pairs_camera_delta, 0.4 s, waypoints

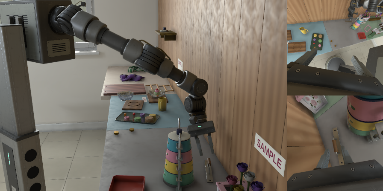R 262 235 1231, 19 95 -23, -95 24 20, 36. L -323 -344 1624, 54 83 -9, -43 18 -88, 110. Base. Camera 659, -2 -96 -28

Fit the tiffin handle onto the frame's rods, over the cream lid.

R: position x=+9 y=+44 z=-9 rotation rx=-0.1 ry=+0.1 rz=-0.4 | L: position x=+0 y=+0 z=+0 | base forward=+0 left=+0 turn_left=+0.0
